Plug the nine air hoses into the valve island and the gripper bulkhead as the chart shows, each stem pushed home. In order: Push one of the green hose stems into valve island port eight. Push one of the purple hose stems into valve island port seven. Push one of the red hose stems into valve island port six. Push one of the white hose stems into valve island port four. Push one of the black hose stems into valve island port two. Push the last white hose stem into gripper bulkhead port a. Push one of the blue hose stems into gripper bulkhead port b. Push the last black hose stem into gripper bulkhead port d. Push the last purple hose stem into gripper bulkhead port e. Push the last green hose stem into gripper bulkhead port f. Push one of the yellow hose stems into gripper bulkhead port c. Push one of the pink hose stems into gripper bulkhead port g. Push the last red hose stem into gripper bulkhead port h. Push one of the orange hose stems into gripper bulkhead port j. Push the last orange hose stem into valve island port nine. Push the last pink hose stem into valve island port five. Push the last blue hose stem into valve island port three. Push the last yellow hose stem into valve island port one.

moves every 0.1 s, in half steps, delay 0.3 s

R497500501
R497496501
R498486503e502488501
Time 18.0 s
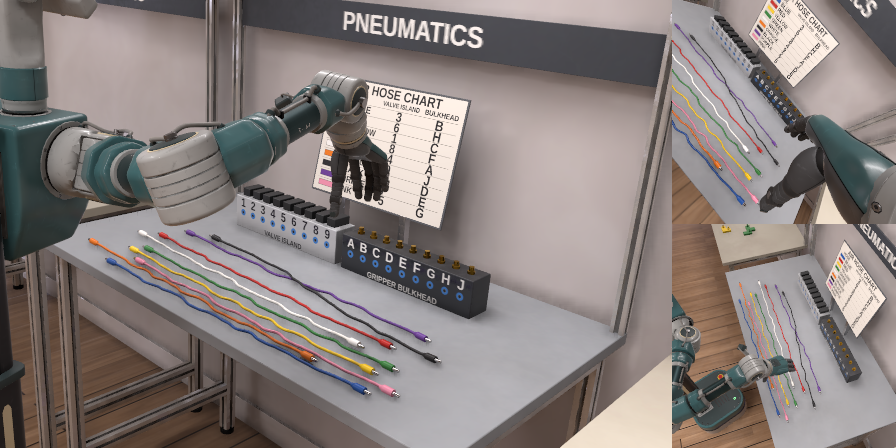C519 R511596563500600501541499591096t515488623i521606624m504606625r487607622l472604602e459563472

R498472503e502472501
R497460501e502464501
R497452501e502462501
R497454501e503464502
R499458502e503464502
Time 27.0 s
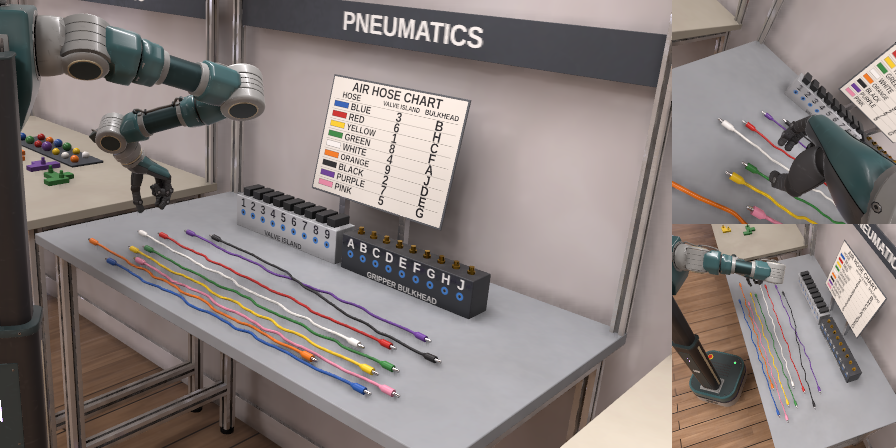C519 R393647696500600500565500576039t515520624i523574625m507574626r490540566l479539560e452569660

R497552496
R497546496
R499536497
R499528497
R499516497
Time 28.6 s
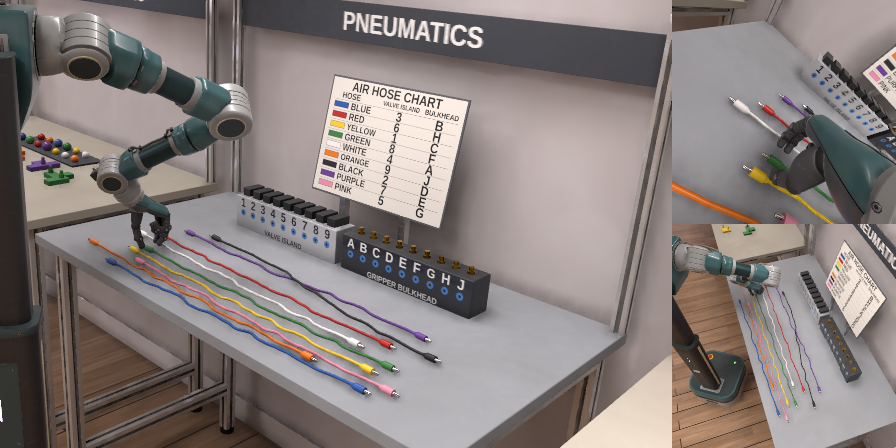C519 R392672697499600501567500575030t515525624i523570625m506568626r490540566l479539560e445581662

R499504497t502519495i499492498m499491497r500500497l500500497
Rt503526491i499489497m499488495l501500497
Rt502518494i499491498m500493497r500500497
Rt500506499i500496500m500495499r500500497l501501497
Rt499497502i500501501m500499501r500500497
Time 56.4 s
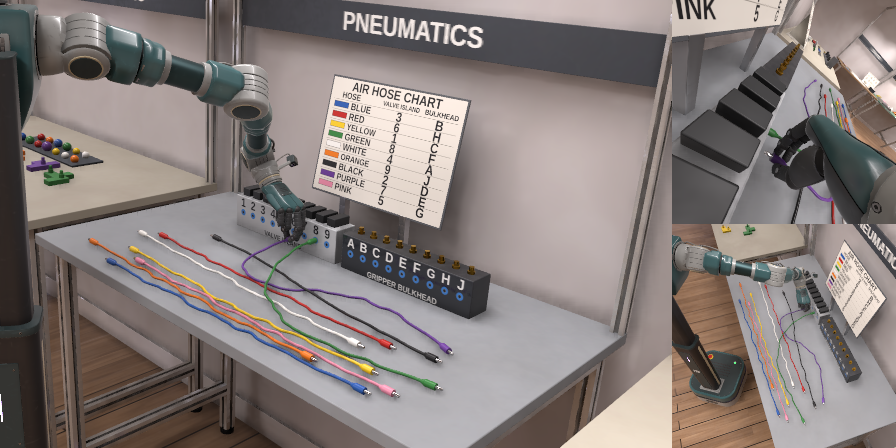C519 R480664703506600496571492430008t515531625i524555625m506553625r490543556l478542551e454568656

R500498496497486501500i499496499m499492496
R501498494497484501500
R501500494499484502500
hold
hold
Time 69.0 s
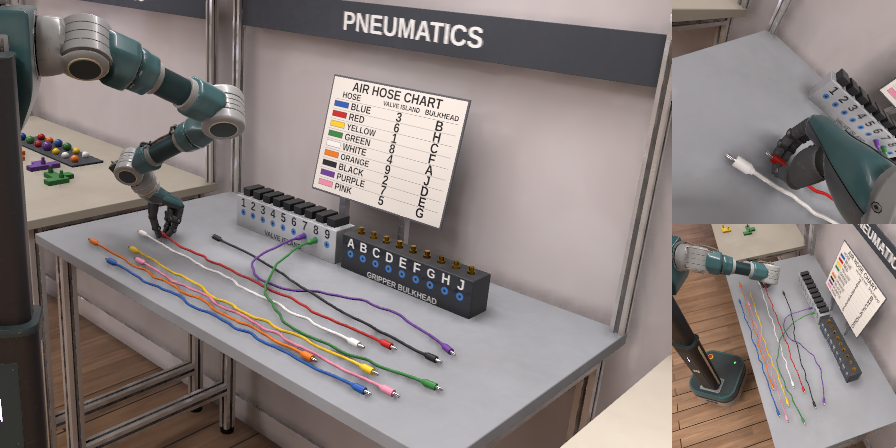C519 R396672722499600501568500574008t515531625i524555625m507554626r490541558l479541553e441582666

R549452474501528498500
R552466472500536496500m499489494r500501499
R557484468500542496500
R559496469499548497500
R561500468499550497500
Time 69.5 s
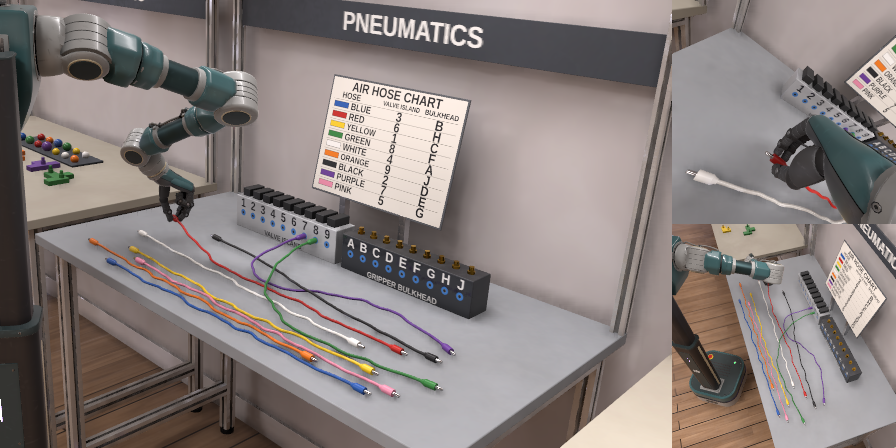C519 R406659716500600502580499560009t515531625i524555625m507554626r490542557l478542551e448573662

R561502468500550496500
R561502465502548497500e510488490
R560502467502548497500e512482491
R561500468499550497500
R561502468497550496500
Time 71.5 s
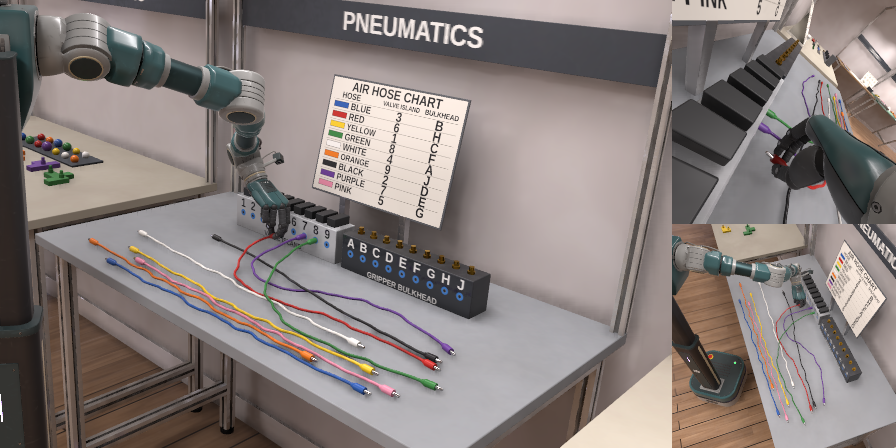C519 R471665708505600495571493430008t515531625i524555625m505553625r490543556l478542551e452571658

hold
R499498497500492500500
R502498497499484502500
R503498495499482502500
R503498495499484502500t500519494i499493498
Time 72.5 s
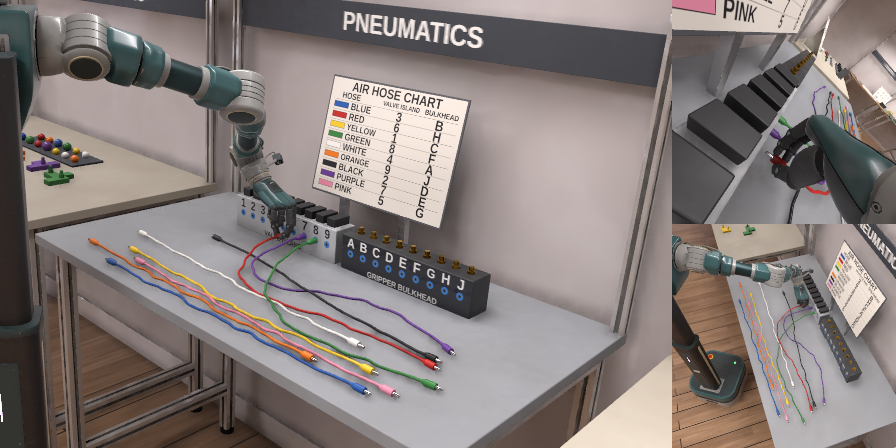C519 R473665709505600495580493440008t515531625i524555626m505553625r490543556l478542551e452571658

R507498504
R514498512501502498500
R513498514
R509498509
R506498506t499518495i498493497
R504498505
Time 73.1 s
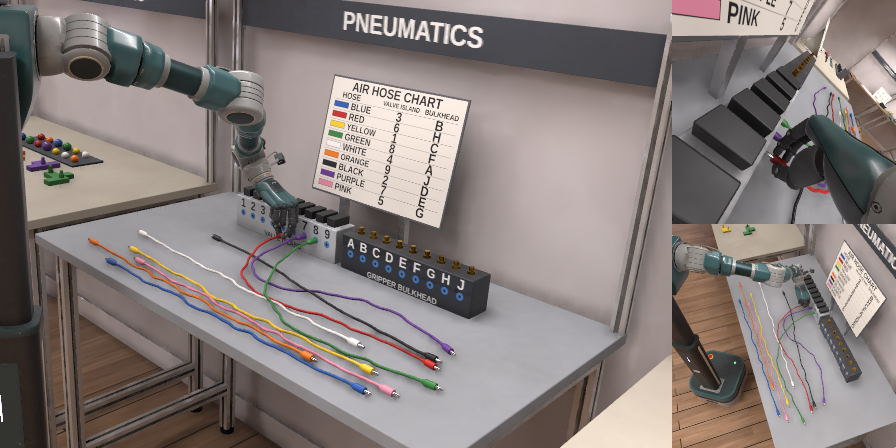C519 R475665710505600495580493440008t515531625i524555626m505553625r490543556l478542551e451572659

R503498504
hold
hold
R496498495
R491498491t501520494
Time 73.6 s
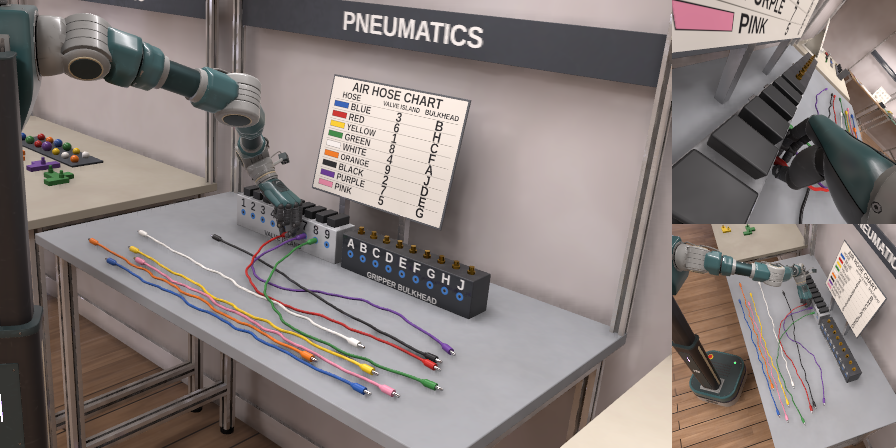C519 R477665713505600495579493440009t514530625i523554625m505553625r490543556l478542551e450573660

R496500491
R500500496
R502500501
R503498504
hold
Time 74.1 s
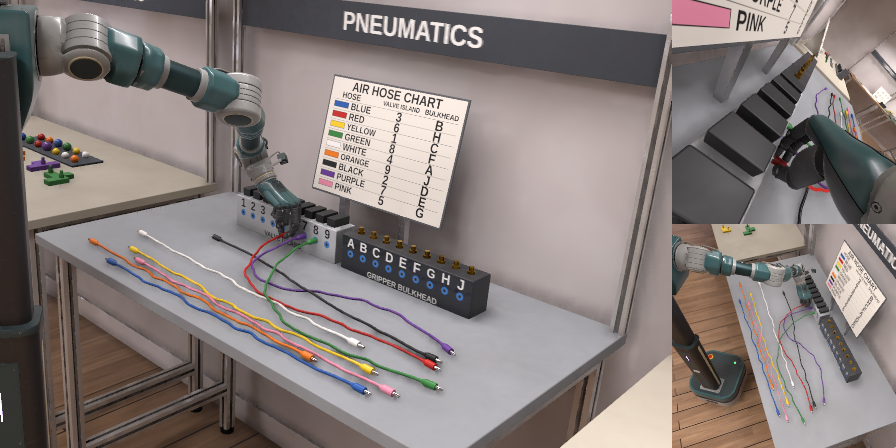C519 R476665712506600495580493440009t514530625i523554625m505553625r490543556l478542551e450573660

hold
R497498494e500496504
R493498492
R492494493
R495492497
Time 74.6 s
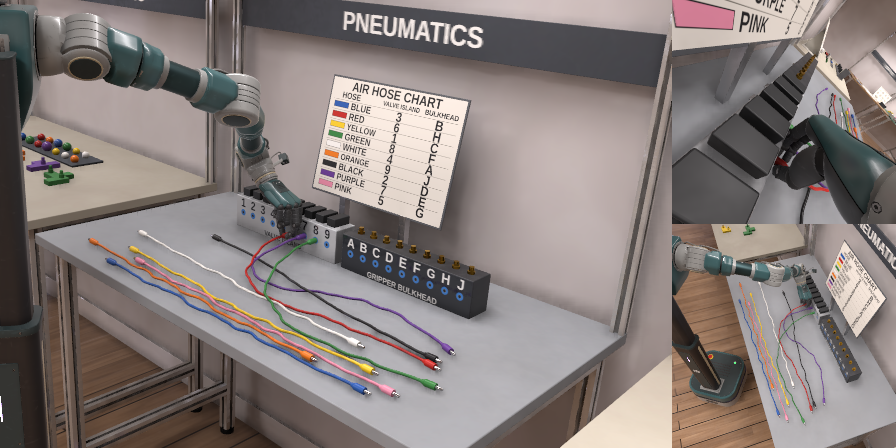C519 R477666713505600495580493440008t513530625i523554625m505553625r490543556l478542551e450574660

R501492503
R504496505
hold
hold
hold
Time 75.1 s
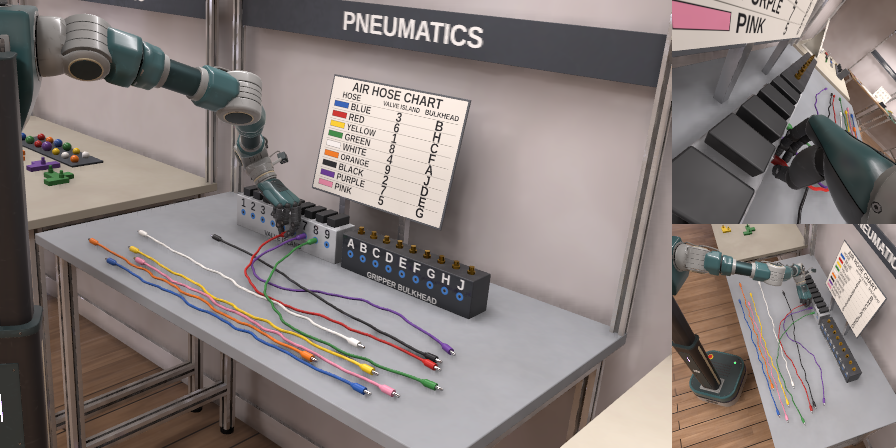C519 R477665713506600495579493440008t514530625i523554625m505553625r490543556l478542551e450572660

hold
hold
R499500497505496496500t502526491i498490496m500485491
R499500497512496491500t502528490m500484491
R503500504513506489500i498489496
R507500513511518492500t502528489m498485491
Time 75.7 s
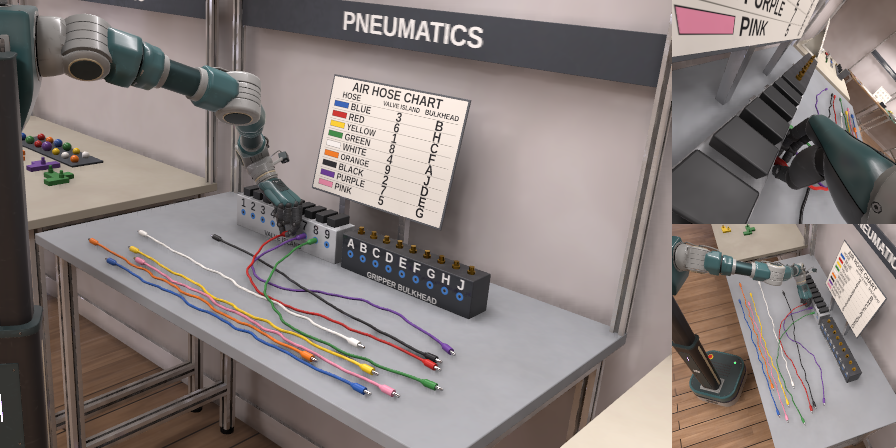C519 R477665713506600495579493440008t514530625i523554625m505553625r490543556l478542551e450573661

R506498515507514495500
R503498511504506497500t505528490i497491496
hold
hold
R500498500498496503500t505522493i499493497m497488494
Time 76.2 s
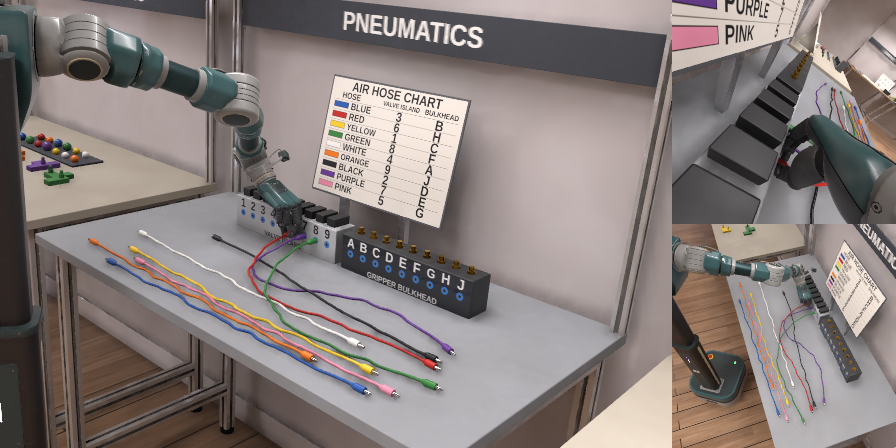C519 R478665714513599503575492434007t512531625i524553625m508553625r490543556l478542551e449574661

R497500496494494506500t502508498i500498499m499496498
R490502492491502509500t499500500i500501500m501500500
R483504493490510510500t499499500i500501500m501501500
R483504493493508508500t499498500i500501500m501501500
Rt499498499i500501499m500501499
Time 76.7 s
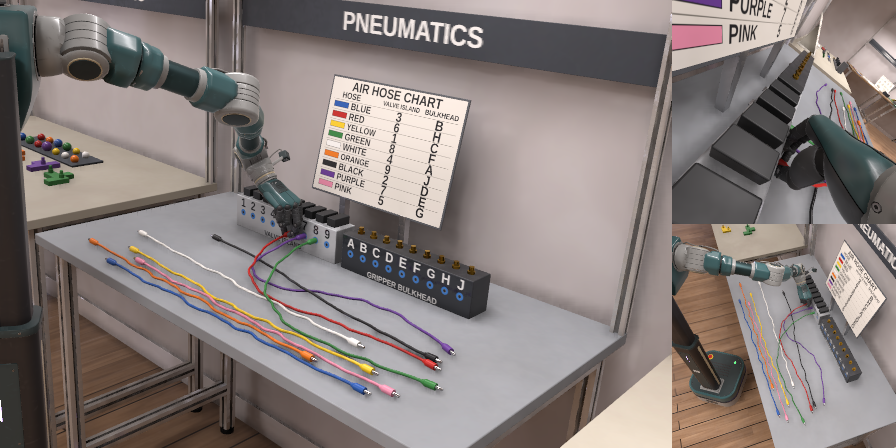C519 R478665714511599501576492435008t512530625i523553625m506553625r490543556l478542551e449573661

Rt500496499i500506499m500506499r500499501l500499501
Rt502499500i500507500m499509499r500500503
Rt502503500m499506500r500499504l500499504
Rt503506500i500499501m498496501r500498509l501498508
Rt502508500i500496500m499496501
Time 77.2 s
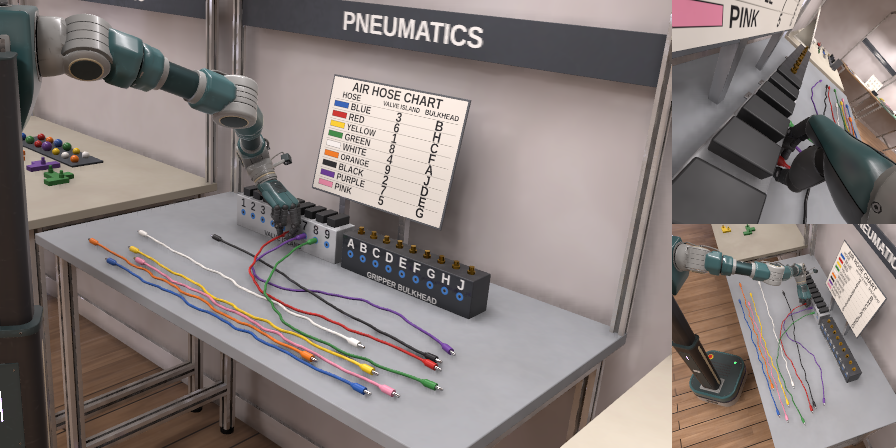C519 R476666713506600496573493432016t512527624i524558625m508557625r490543556l478541551e448575662

Rt501507500i500494500m499495500
Rt500506500i500494500m500494500
Rt500500499i500499500
Rt501509497i499495498m500497498
Rt503525490i498489495m499491494r500500497l500501498
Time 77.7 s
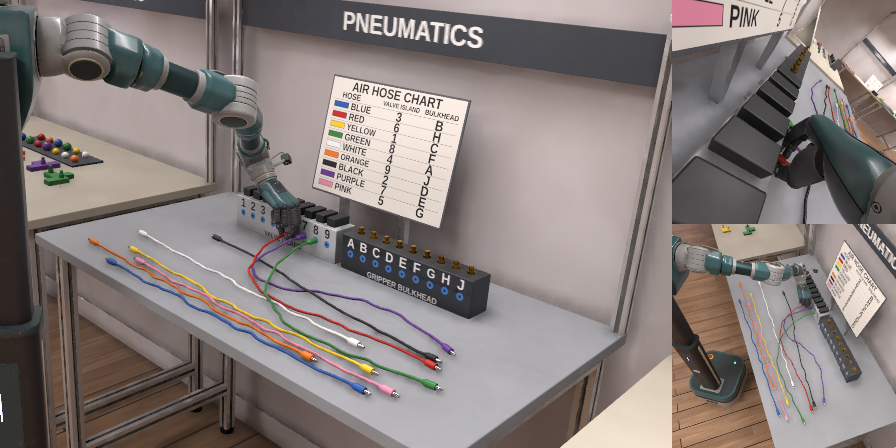C519 R476666713506600495573493432011t515533625i524559626m506559626r490540566l479539559e448575662

Rt505537483i497483493m499486491l501500497
Ri496483493r500500497l501500497
R498498499500502500500m498485492r500500497l501501498
R499496502t505537481i495481491m496482490r500500497l500500498
R502496508500504500500i497480491r500500497l500500498
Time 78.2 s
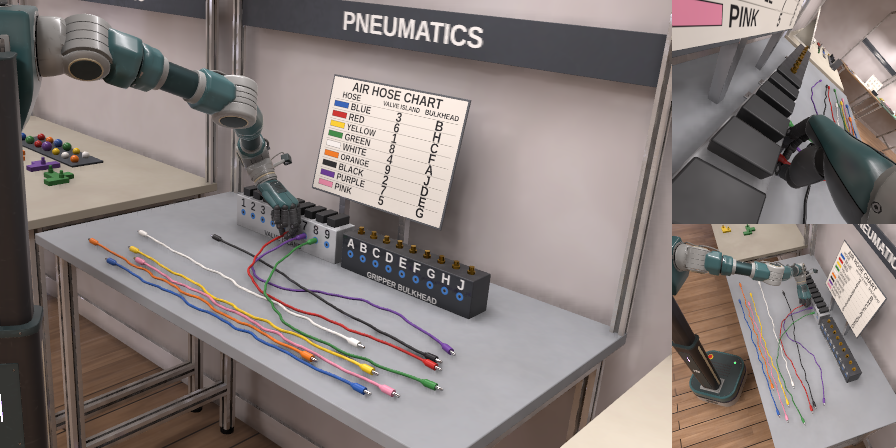C519 R476666713506600495573493432007t515535624i525557625m507556625r490540564l479539557e448575662

R507496513500508500500r500500497l500500498
R509496521501508498500t507539479i500479490m497481489l500501498
R509494525503508499500r500501497l500501498
R508494523
hold
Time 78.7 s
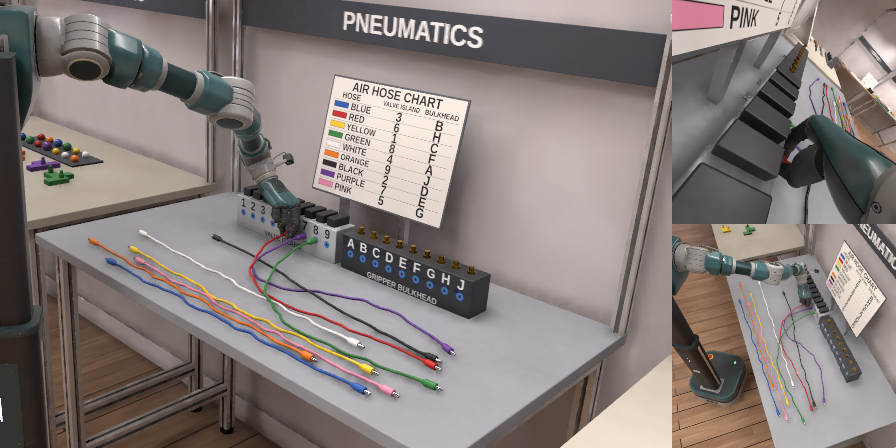C519 R476666714505600494571492430007t514536624i521557625m509557625r490540560l479540554e445576664

Rt509538480m501480489r499501499l500501499
hold
R504496509
R507496504504492497500r500502499
R506496497503484499500
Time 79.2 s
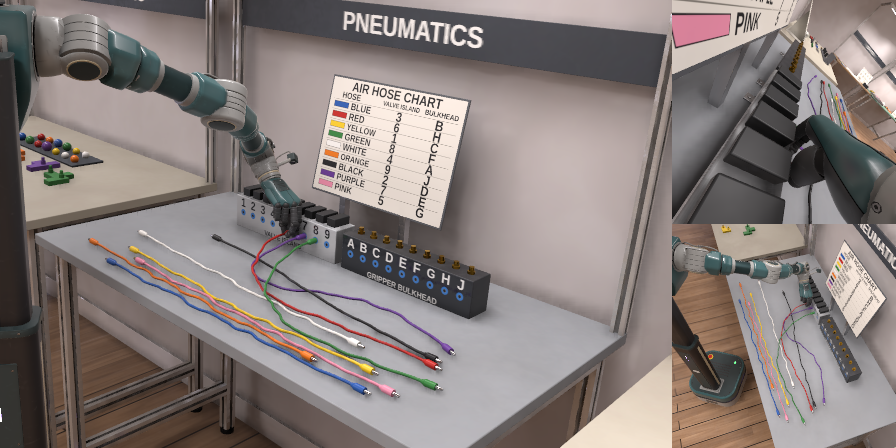C519 R477666716504600494568492427006t511537623i520559626m504558625r490541557l478541552e442578667

R502498492501488498500
R499498490501494498500
hold
hold
hold
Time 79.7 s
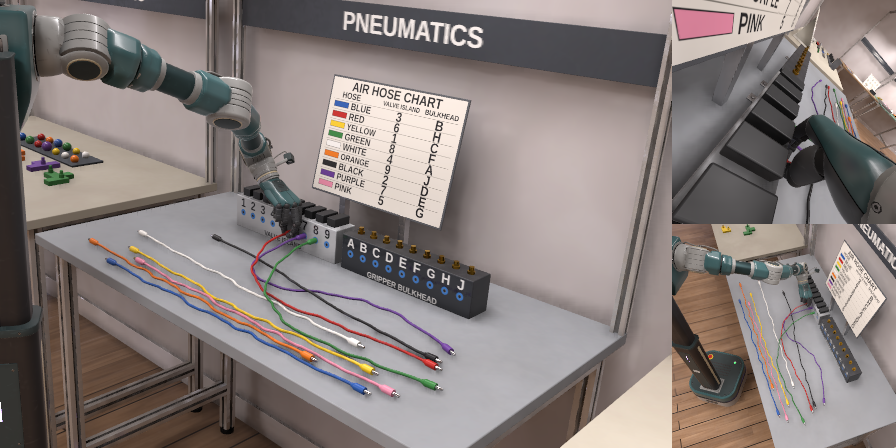C519 R477666715505600495573493432006t513537624i521558626m507557625r490543556l478542551e445576665

R502498497t506534483i499480492m498483491r500499501
R504498497t503515493i501493497m499496496r500498504l500499501
R502498497t501492500i502510500m500511500r500498507l501498506
R498496495t501484501i502516500m500515500r500498508l500498505
R495482488t501482501i502516500m500517501l500499503
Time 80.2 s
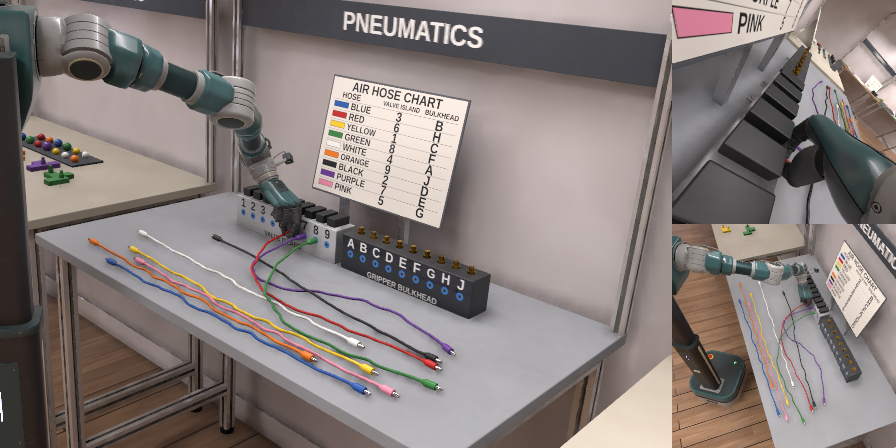C519 R477666715505600495573493432006t514536624i521558626m507557625r490543556l478542551e446576664

R488468484i501511499r500499503l500500502
R478456474500496500500t500496500i500504500m500504500
R464450462500492500500i500499500m500499500r500500501l501500502
R451450452502484501500t500501500
R436456451501476503500t500501500i500498500l500500502
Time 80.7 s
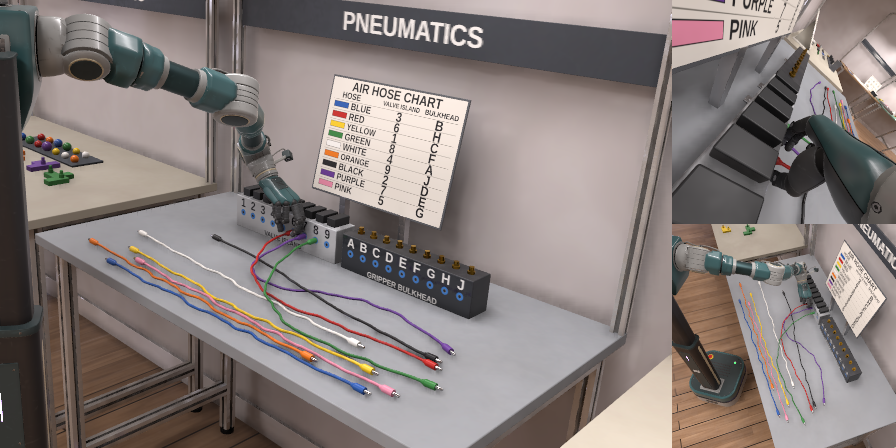C519 R477664714506600495573492432038t515521624i524574625m507573625r490540565l478539556e449573661

R420470467498466503500
R407484490500458504500l500500501
R396498511501454503500e492504514
R389506523501452503500
R388508529501452503500
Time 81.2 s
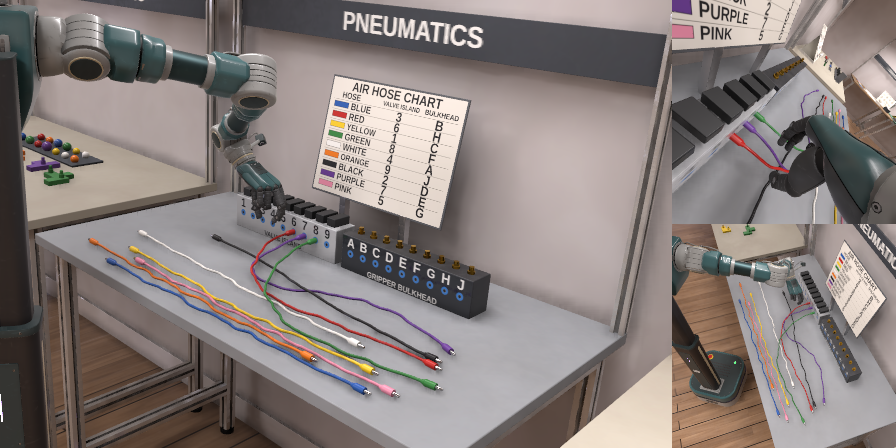C519 R462651703506600497585493447040t515519624i524574625m507574625r490540566l478539559e459561651

R389508527501452503500
R389508527501452503500
R389508527501452503500
R388508529500452504500
R388508529498452503500
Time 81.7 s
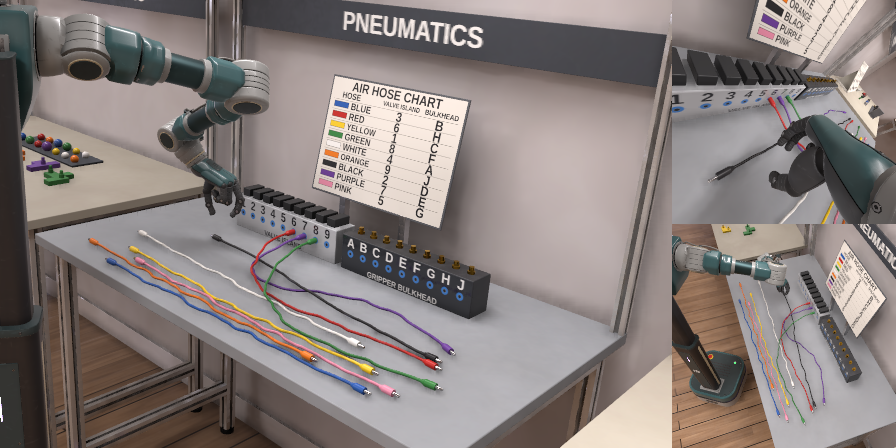C519 R433652709504600501599496490040t515519624i524574625m507574625r490540566l478539560e454567657

R389508527499452502500e455526539
R390510528501452503500e456520537
R398512528501450503500e459518532
R409518523501452503500
R434530516501464503500
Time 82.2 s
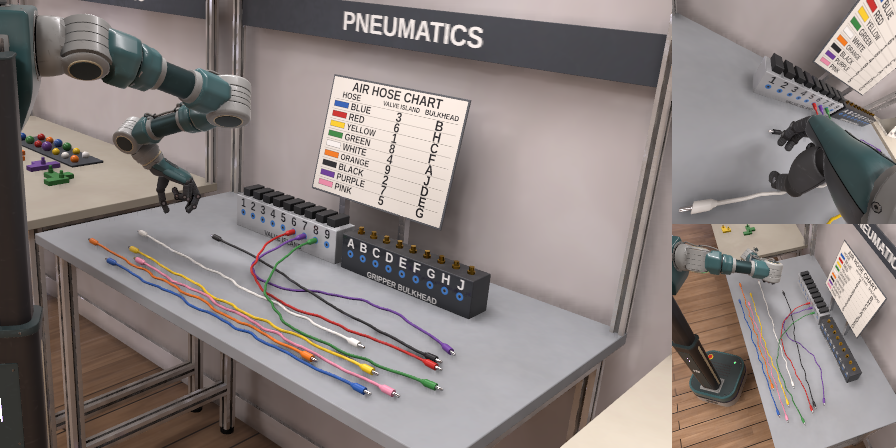C519 R402654717502600501594498535040t515519624i524574625m507574625r490540566l478539560e443576667

R462544506501478503500
R484546500501488503500
R497540498499492502500
R499524497500494500500
hold
